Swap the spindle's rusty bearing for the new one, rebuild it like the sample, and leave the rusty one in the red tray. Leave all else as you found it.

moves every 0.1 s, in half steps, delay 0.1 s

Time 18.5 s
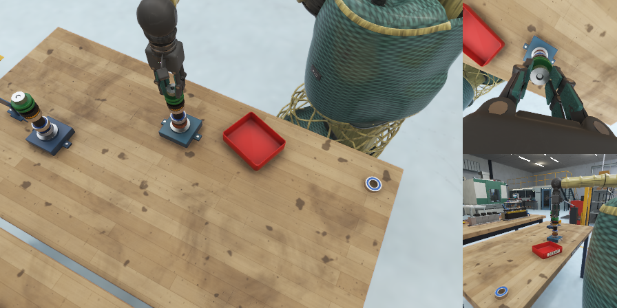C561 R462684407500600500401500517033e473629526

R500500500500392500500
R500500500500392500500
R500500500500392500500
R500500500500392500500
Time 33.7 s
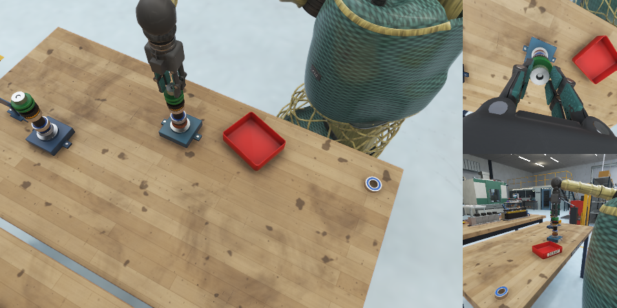C561 R462683407500600500594500465034e462653524

R501492498500500500500
hold
R501492498500508500512
R501494498500528500500
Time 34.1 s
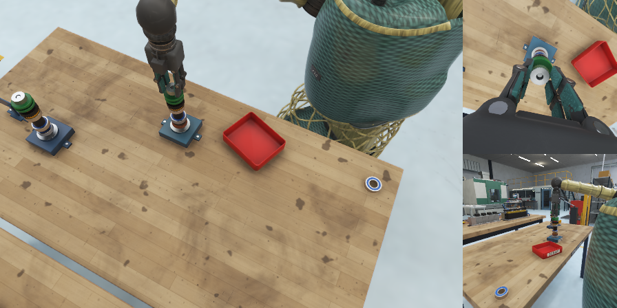C561 R462683407500600500595500469033e462653524

R501496498500552500500e504490502
R503500499500578500500
R500500500500596500500
R502500501500602500500
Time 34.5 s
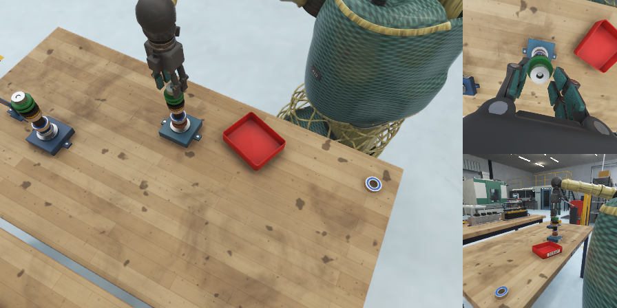C561 R462682407500600500577500436046e463650524

R503500499500602500500
R500500500500604500500e511474505
R500498500500606500500
R500500500500608500500
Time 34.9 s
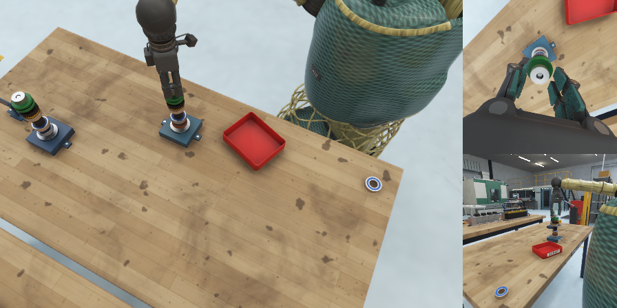C561 R462682407500600500510500401046e466644525

R501500498500608500500
R503500499500608500500
R500500500500608500500
R500498500500606500500e516468503
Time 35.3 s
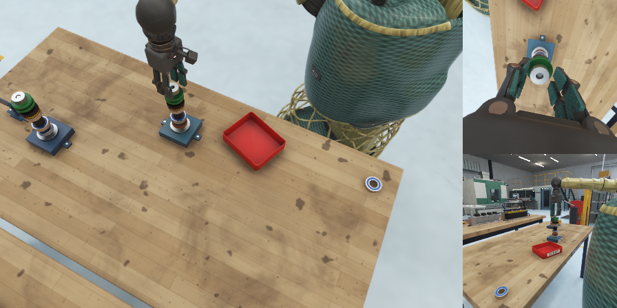C561 R462682407500600500435500424046e469636526

R500500500499606502500
R500500500500608500500
R503498499500608500500
R501498498500608500500
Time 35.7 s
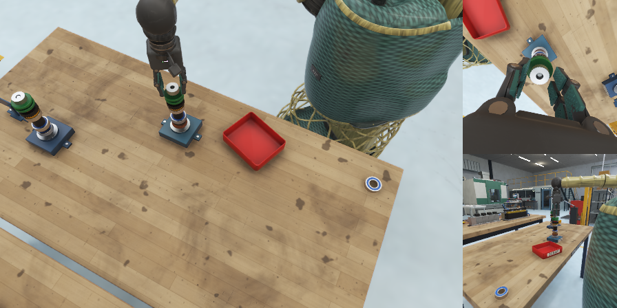C561 R462683407500600500400500495046e474628526

R500500500500608500500
R499500502500608500500
R502500501500606500500
R501500498500606500500
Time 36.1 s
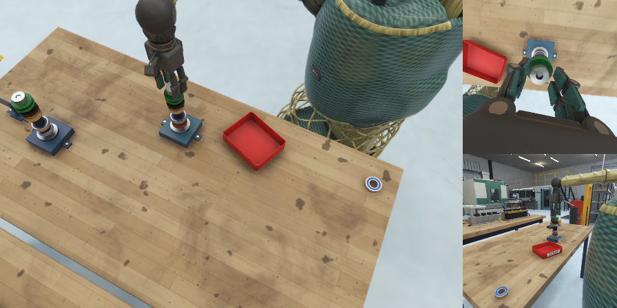C561 R462683407500600500428500570046e480619525

R500498500500608500500e533460490
R500498500499608502500
R500500500502608501500
R500500500500608500500
